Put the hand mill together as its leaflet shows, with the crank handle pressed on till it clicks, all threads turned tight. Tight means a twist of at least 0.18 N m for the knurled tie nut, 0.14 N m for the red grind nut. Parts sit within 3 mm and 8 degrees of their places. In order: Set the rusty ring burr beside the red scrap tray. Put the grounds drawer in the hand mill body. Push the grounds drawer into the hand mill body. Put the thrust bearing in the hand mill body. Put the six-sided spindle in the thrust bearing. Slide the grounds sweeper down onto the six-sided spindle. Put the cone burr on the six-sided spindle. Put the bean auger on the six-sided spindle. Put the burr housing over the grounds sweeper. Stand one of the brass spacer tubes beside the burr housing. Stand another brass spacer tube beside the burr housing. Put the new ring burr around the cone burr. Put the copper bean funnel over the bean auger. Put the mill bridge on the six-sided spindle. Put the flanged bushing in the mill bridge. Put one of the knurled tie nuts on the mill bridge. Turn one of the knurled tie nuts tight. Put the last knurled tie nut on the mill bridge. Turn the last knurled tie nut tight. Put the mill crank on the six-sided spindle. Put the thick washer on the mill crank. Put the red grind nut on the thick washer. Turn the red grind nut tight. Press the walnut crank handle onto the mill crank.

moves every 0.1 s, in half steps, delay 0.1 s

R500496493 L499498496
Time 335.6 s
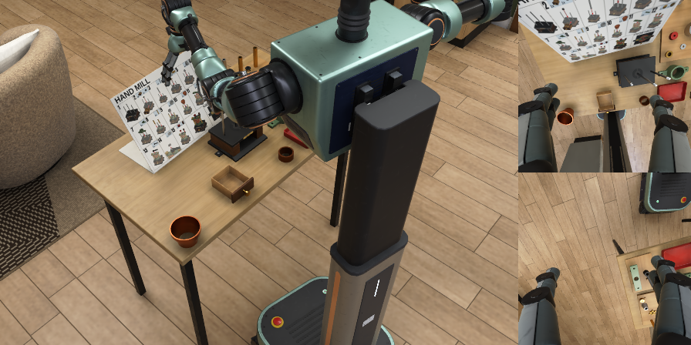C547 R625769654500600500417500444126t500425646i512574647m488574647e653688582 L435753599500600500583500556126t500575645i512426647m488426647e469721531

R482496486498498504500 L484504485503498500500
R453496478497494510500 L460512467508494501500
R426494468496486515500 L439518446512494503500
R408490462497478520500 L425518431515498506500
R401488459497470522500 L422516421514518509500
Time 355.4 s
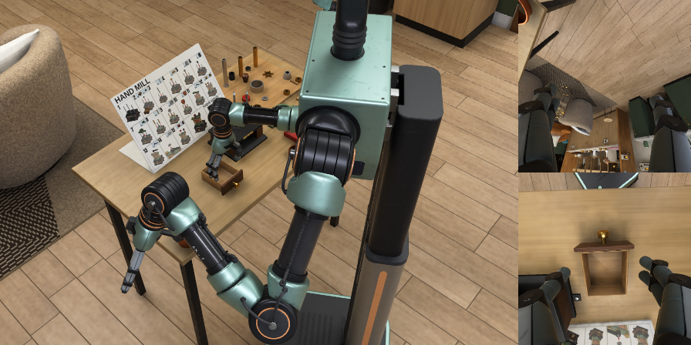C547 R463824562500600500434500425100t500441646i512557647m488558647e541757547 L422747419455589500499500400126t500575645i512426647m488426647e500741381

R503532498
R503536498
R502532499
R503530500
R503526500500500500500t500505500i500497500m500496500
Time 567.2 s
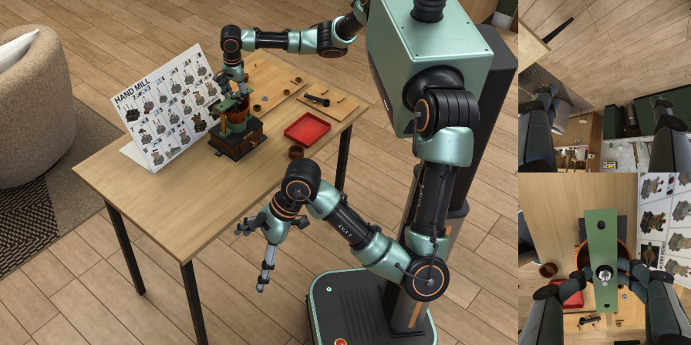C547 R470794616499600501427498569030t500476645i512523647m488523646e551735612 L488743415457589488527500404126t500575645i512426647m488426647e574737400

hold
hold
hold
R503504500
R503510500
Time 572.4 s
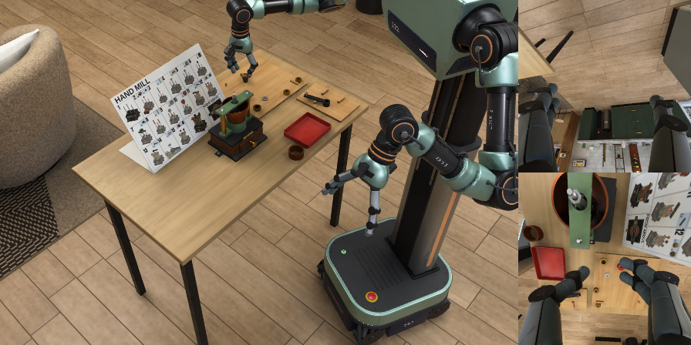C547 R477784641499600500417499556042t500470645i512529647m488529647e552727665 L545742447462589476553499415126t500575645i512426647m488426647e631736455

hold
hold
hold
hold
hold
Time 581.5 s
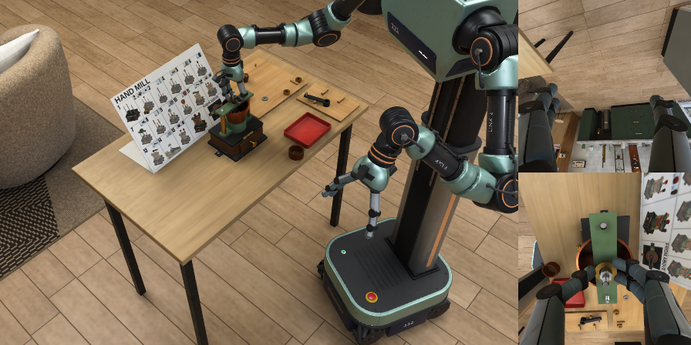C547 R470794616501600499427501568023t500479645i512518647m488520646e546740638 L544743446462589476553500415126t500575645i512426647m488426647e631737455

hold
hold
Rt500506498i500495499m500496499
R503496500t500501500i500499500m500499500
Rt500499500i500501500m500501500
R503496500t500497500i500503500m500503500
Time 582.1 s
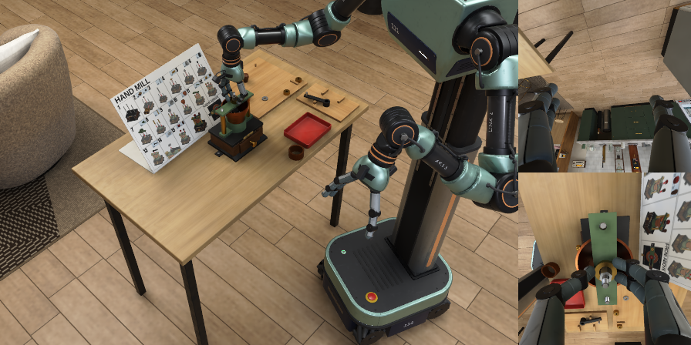C547 R470794616501600499427501568025t500478646i512519647m488521646e546740638 L544743446462589476553500415126t500575645i512426647m488426647e631737455

R503488500t500497500i500504500m500504500
R501480502t500494500i500508500m500507500
R501468502i500507499m500504500
R503460500m500503500
R503460500
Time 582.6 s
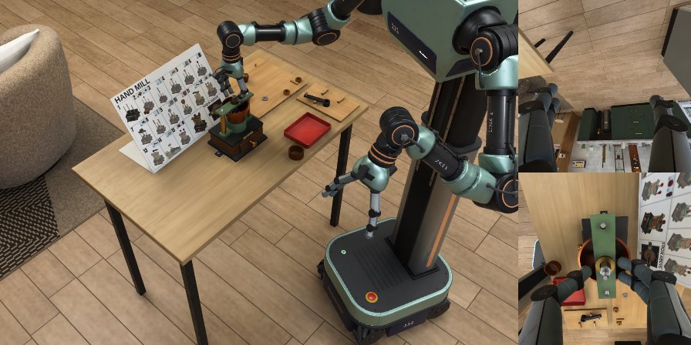C547 R470789616500600499427501568038t500472646i512527647m488527647e546740639 L544743446462589476553500415126t500575645i512426647m488426647e631737455

R503468500
R501480502
hold
hold
hold
R508498507500490500500t500502500i500499500m500499500
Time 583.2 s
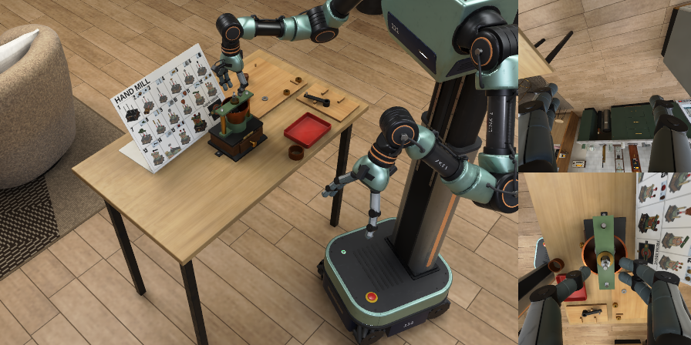C547 R470784616501600499427501568040t500471646i512528646m488528647e545738640 L544743446462589476553500415126t500575645i512426647m488426647e631737455

R514502519500480500500t500507498i500495499m500495499
R530514543500474500500t500503499i500499500m500498500
R545528566500470500500t500508498i500494499m500494499
R555538579498470501500t500497501i500500501m500501501
R557542582498474501500
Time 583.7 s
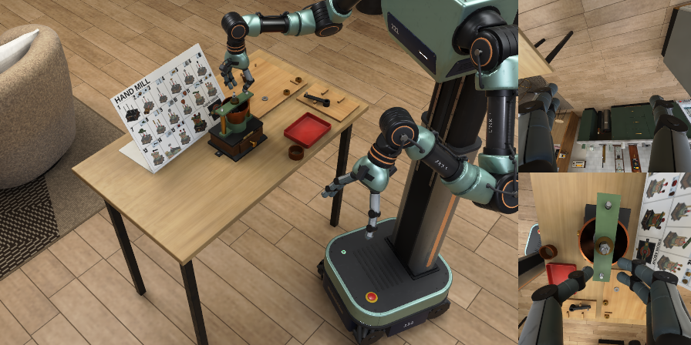C547 R474786622501600499417501556033t500476644i512526646m488525646e550737650 L544743445462589476553500415126t500575645i512426647m488426647e631737455

R557544582500476500500
R555542579500478500500m500501500
R555544579500480500500
R557546582500482500500
R559544578500482500500
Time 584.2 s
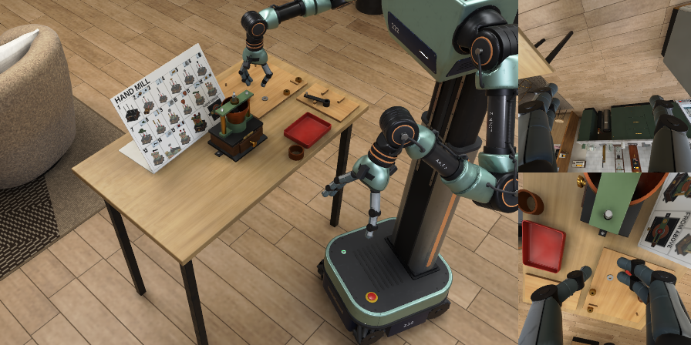C547 R490800646501600499406501534036t500473645i512526647m488526647e563725673 L544743446462589476553500415126t500575645i512426647m488426647e631737455

R562546576500480500500
R564548575501478502500
R564548572501478502500
R562550569500478500500
R559554565500478500500
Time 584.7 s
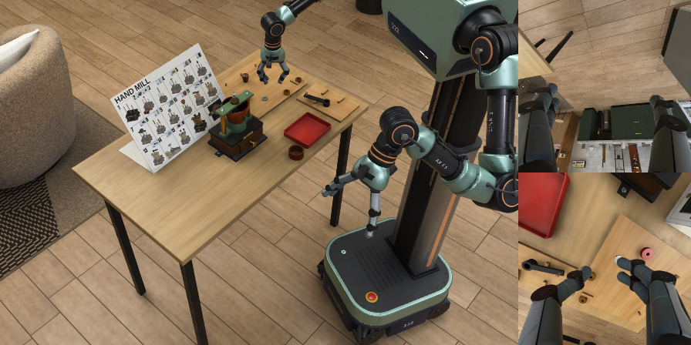C547 R504811664500600500402500518036t500473645i512526647m488526647e571712684 L544743446462589476553500415126t500575645i512426647m488426647e631737455

R551552557500478500500
R545552549500480500500
R530544533501482502500
R519536518501486502500
R508520507500492500500
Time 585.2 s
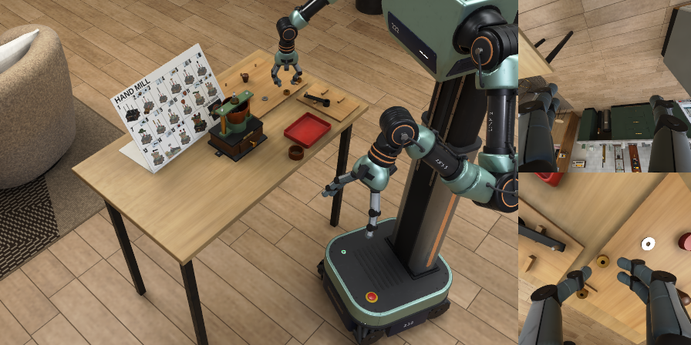C547 R518827680500600500400500497036t500473645i512526647m488526647e578715683 L544743446462589476553500415126t500575645i512426647m488426647e631737455

R503504500
R502498499
hold
R503500500
R503514500
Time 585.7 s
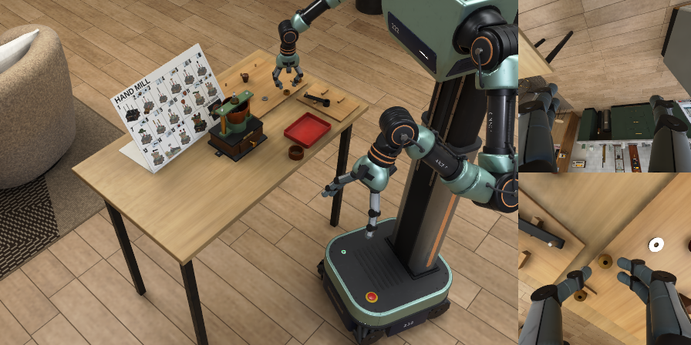C547 R519830681500600500400500493036t500473645i512526647m488526647e579718681 L544743446462589476553500415126t500575645i512426647m488426647e631737455

R501528502
R503532500
R502526499503500500500t500504500i500495500m500495500
R502520499t500505500
R503514500t500505500i500494500m500495500
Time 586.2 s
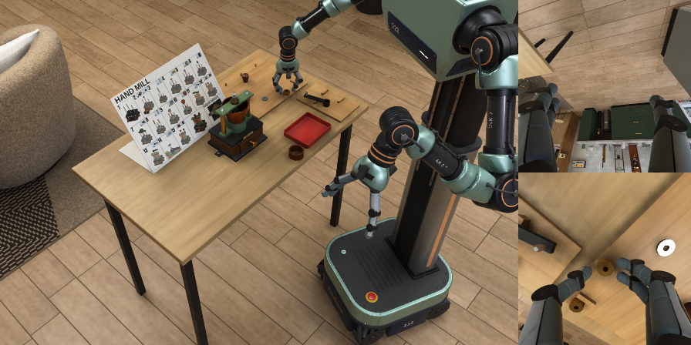C547 R519837681500600500400500493032t500475645i512524647m488524647e579725676 L544743446462589476553500415126t500575645i512426647m488426647e631737455

Rt500505500i500494500m500495500
Rt500505500i500494500m500495500
R502498499t500505500i500494500m500495500
Rt500505500i500497500m500495500
Rt500499500i500500499m500494500
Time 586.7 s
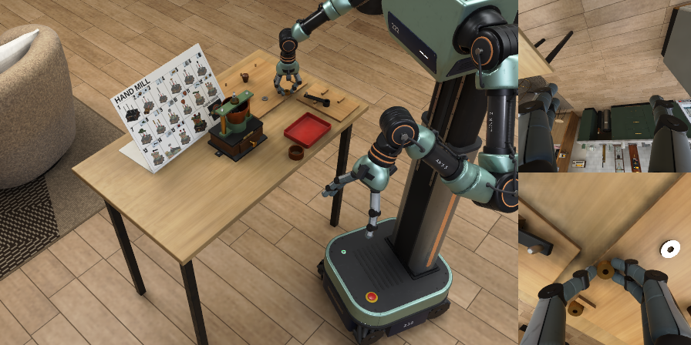C547 R519838681500600501400500493019t500481646i512517647m488517647e578727675 L544743446462589476553500415126t500575645i512426647m488426647e631737455

Rt500505498i500495498m500496498
Rt500510496i500491497m500493497
R503498500t500511496m500495497
R501488502i500493498
R501476502m500494498
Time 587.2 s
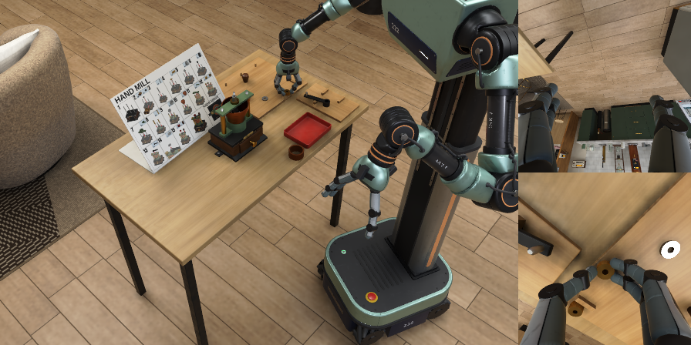C547 R519838681500600501400500493017t500482645i512516647m488516646e578727675 L544743446462589476553500415126t500575645i512426647m488426647e631737455

R503472500i500492498
R502474499
R502484499i500491497
R503492500t500510496m500493497
hold
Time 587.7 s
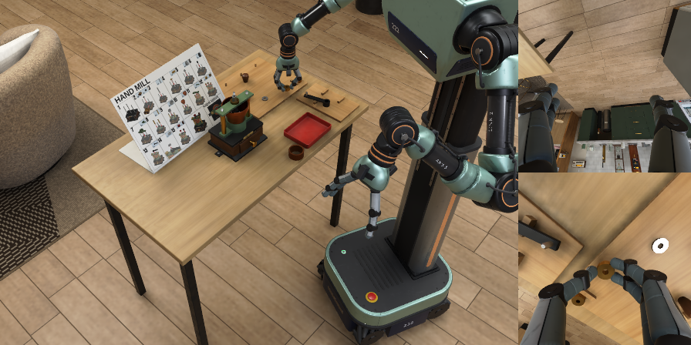C547 R519833681500600501400500493017t500482645i512516647m488516646e579722679 L544743446462589476553500415126t500575645i512426647m488426647e631737455

Rt500511496
hold
Ri500490496m500492497
R500494497498496501500
R498486494498486501500
R492478489500474500500t500512495
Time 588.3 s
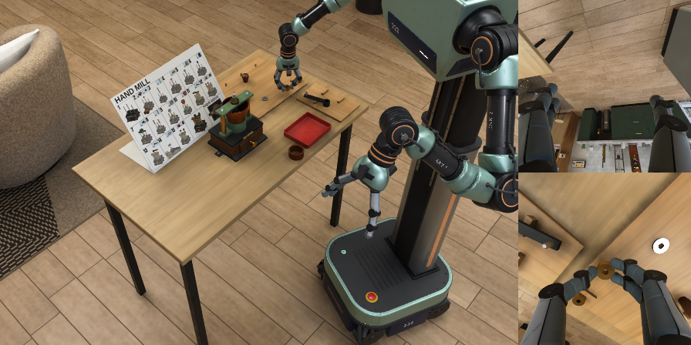C547 R519832681500600500400500492017t500482645i512516647m488515646e579721679 L544743446462589476553500415126t500575645i512426647m488426647e631737455

R484472482500466500500
R482470476500464500500i500490496
R479468473500462500500t500512495i500489496m500491497
R478468471500462500500
R477468470500462500500
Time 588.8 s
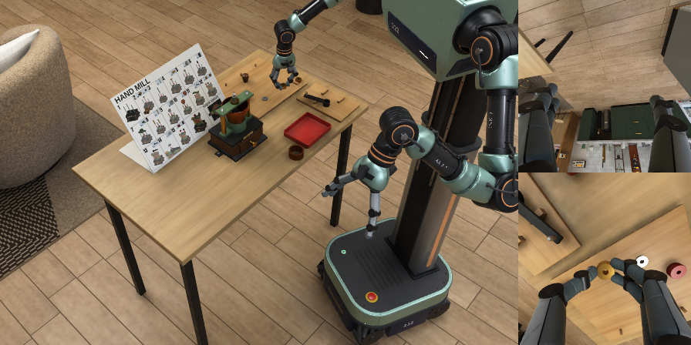C547 R515826676500600500407500463016t500482645i512516647m488515646e577718682 L544743446462589476553500415126t500575645i512426647m488426647e631737455

R477468470500462500500
R475466471500462500500
R475466471500462500500
R475468467500462500500
R476468468500462500500
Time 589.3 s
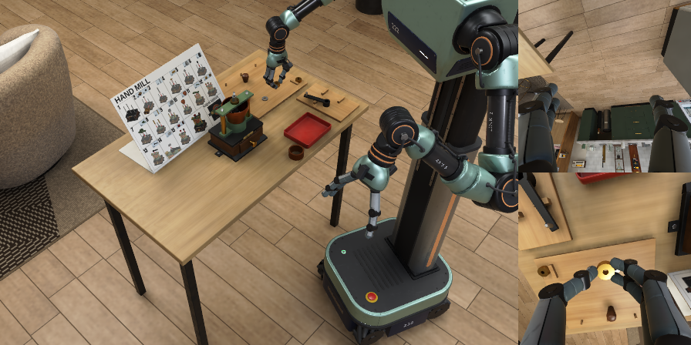C547 R508818669500600500423500436016t500482645i512516647m488515646e573716682 L544743446462589476553500415126t500575645i512426647m488426647e631737455

R475466467500462500500
R473466468500462500500
R475468467500462500500
R475468467498462501500
R475468467498462501500
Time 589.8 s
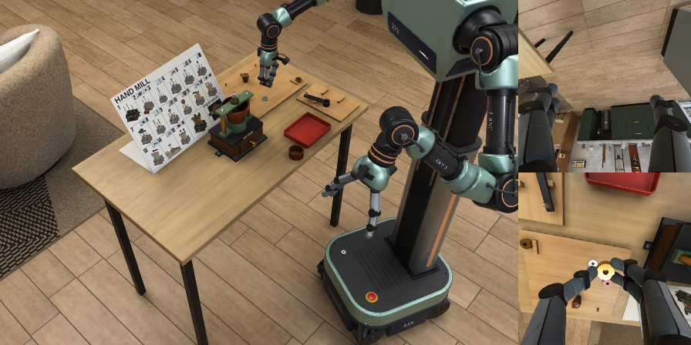C547 R500809659500600500454500411016t500482645i512516647m488515646e569717681 L544743446462589476553500415126t500575645i512426647m488426647e631737455

R475468467500462500500
R475468467500462500500
R475466467500462500500
R475466467500462500500
R472466463500462500500
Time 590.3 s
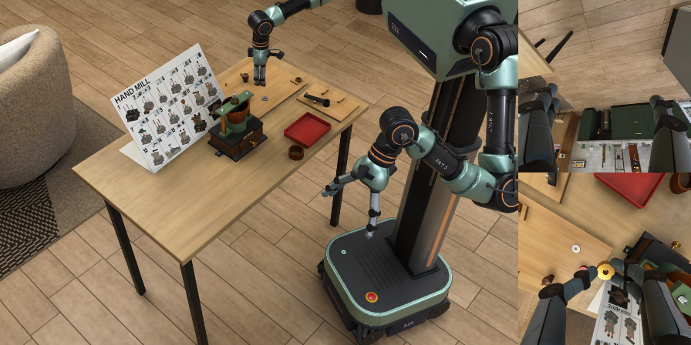C547 R493801650500600500488500401016t500482645i512516647m488515646e565721677 L544743446462589476553500415126t500575645i512426647m488426647e631737455

R473468465500464500500
R473468465500462500500
R475466464500462500500
R474466462500462500500
R473468465500462500500
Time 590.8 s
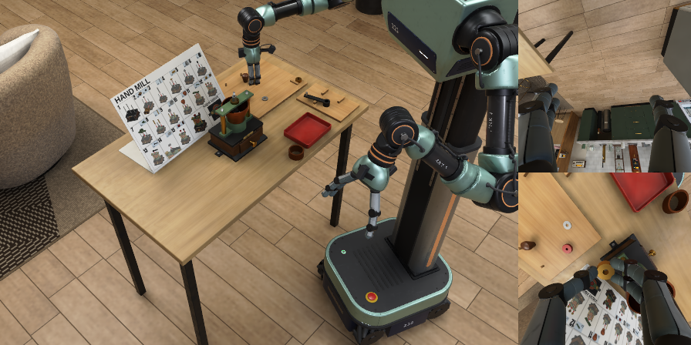C547 R485793641500600500524500403016t500482645i512516647m488515646e559727669 L544743446462589476553500415126t500575645i512426647m488426647e631737455

R472468463500462500500
R474468462501462502500
R474470459501462502500
R474472459500462500500
R473476458500462500500
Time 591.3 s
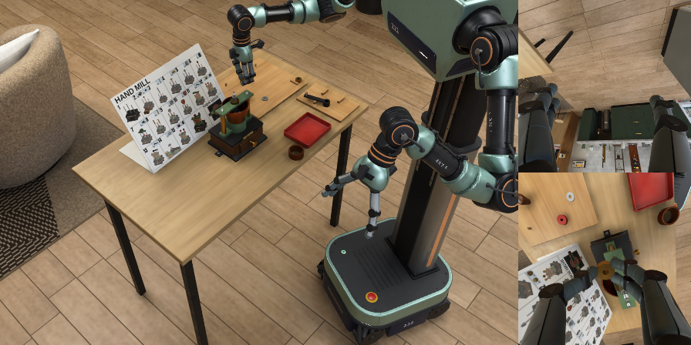C547 R477785630500600500556500417016t500482645i512516647m488515646e552733658 L544743446462589476553500415126t500575645i512426647m488426647e631737455

R473480458500462500500
R473482458500462500500
R474484459500464500500
R474488459501462502500
R475492461501462502500
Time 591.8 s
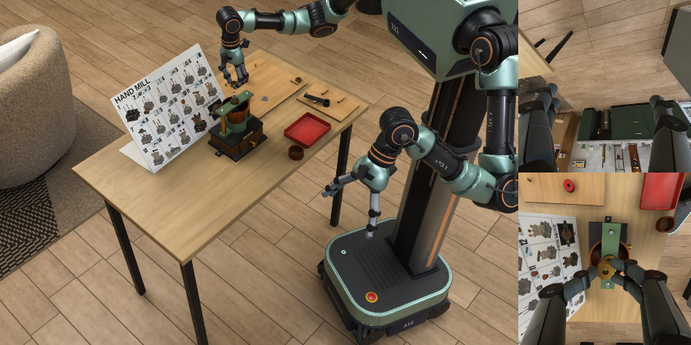C547 R470780620500600500579499439016t500482645i512516647m488515646e544736643 L544743446462589476553500415126t500575645i512426647m488426647e631737455

R474494459500462500500
R475494464500462500500
R477496467500462500500
R481500469498462501500
R486502475500464503500
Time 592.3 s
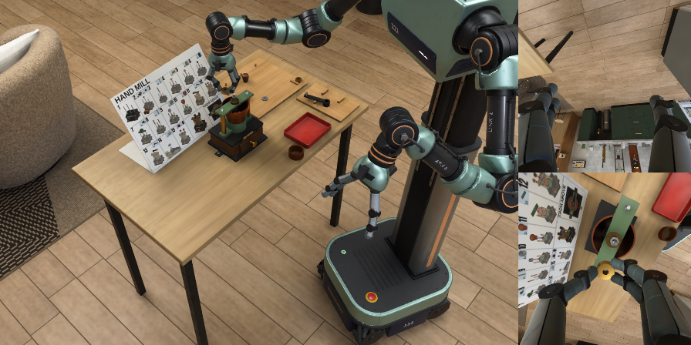C547 R463779610501600500596499471016t500482645i512516647m488515646e537736630 L544743446462589476553500415126t500575645i512426647m488426647e631737455

R490504483501468502500
R494510489500474500500
R498514497500484500500
R502514499500492500500
R503508500
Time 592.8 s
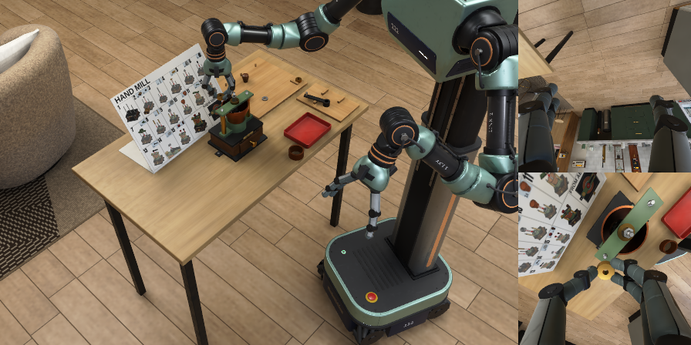C547 R459781604501600500600499500016t500482645i512516647m488515646e535736625 L544743446462589476553500415126t500575645i512426647m488426647e631737455

hold
hold
hold
R501514502498500501500
R502530503
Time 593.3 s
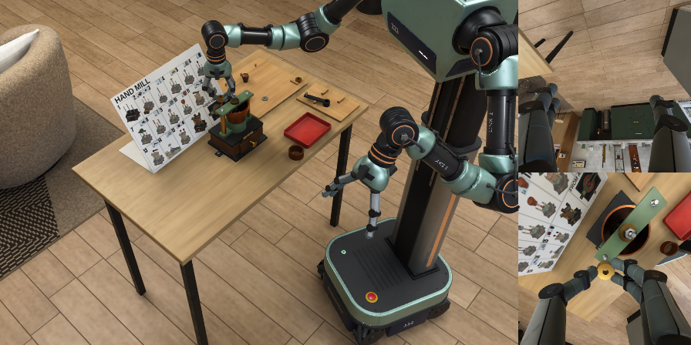C547 R459783604500600500600500501016t500482645i512516647m488515646e535736624 L544743446462589476553500415126t500575645i512426647m488426647e631737455

R502536503
R502530503
R502520503
R504512502
R503508500
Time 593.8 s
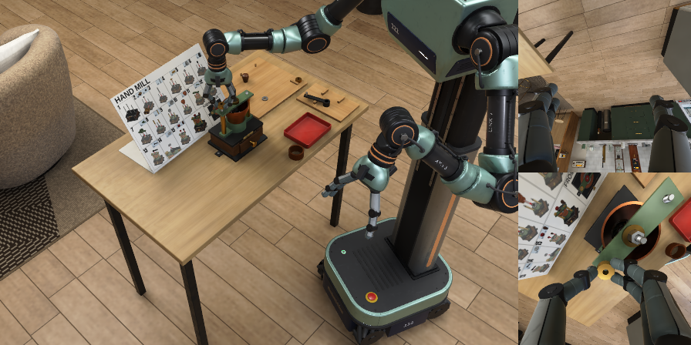C547 R459791605500600499600500501016t500482645i512516647m488515646e536737624 L544743446462589476553500415126t500575645i512426647m488426647e631737455

R503506500
R501506502
R501506502
R501504502
hold
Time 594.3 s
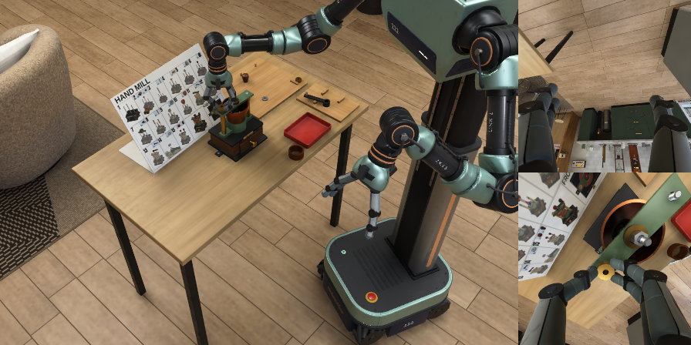C547 R459793605500600499600500501016t500482645i512516647m488515646e537737624 L544743446462589476553500415126t500575645i512426647m488426647e631737455

hold
R504498502501546502500
R504498502501594502500
R504498502500614500500
R504498502500614500500
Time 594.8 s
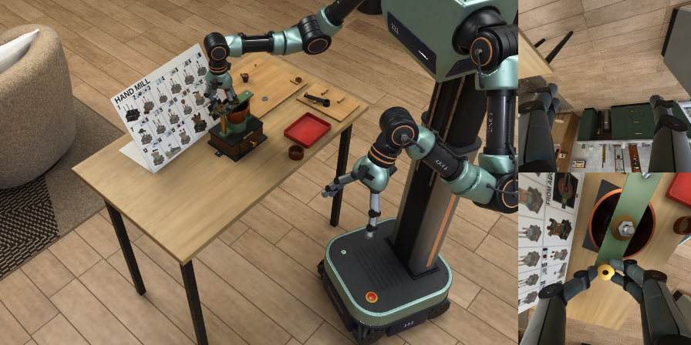C547 R459794605499600500591501459016t500482645i512515646m488515646e537738624 L544743446462589476553500415126t500575645i512426647m488426647e631737455

R504498502500618500500
R504498502498616501500
R504498502498616501500
R503496500500616500500
R503496500500618500500
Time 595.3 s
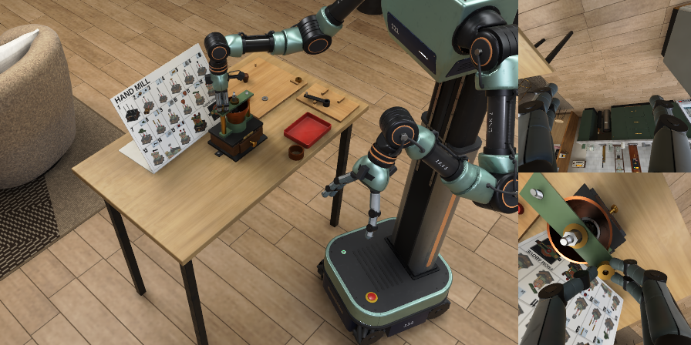C547 R460794605499600500508500400016t500482645i512515646m488515646e537738624 L544743446462589476553500415126t500575645i512426647m488426647e631737455

R503498500500618500500
R503498500500616500500
R503496500500614500500
R503496500500616500500
R503498500500616500500
